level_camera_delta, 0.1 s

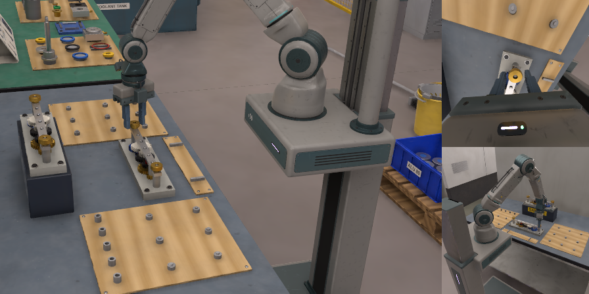R -211 789 1664, 0 100 0, 76 0 65, 40. Base. Camera 870, 2 46 89, 100 -5 0

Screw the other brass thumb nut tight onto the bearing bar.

R500500500500440501500 B500500500
